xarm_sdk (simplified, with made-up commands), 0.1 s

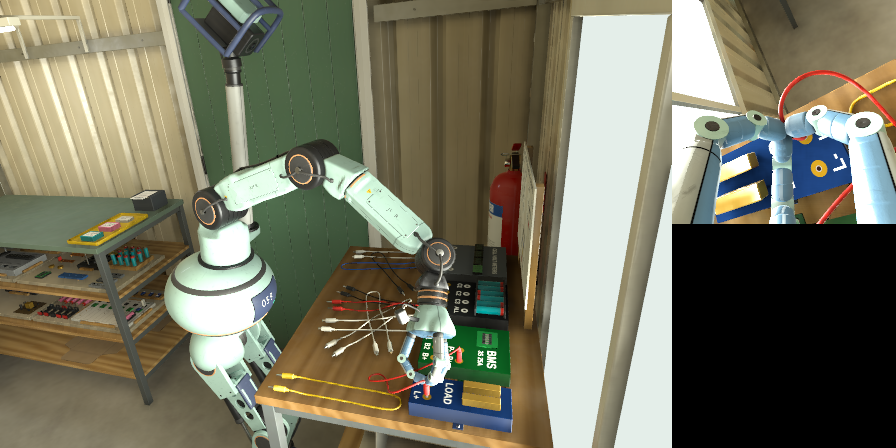R 611 -342 78, 3 -68 -73, -47 63 -61, 0, tips 0 -6 134, 11 4 133, -7 2 134. Base. Camera 714 -1019 711, -33 86 -39, 94 32 -9
arm.set_servo_cartesian([611.3, -342.4, 77.9, -140.0, -17.7, -157.6])
arm.set_gripper_position(2)
arm.move_thumb(0.0, -6.0, 133.6)
arm.move_index(10.6, 3.5, 133.1)
arm.move_middle(-7.0, 2.0, 134.1)
base.move(0.0, 0.0, 0.0)

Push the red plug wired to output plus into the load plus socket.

arm.set_servo_cartesian([611.8, -340.8, 72.5, -149.6, -14.1, -155.0])
arm.set_gripper_position(0)
arm.move_thumb(0.0, -0.1, 129.8)
arm.move_index(4.1, 2.0, 128.8)
arm.move_middle(2.1, -1.0, 128.1)
base.move(-0.2, -0.1, 0.0)
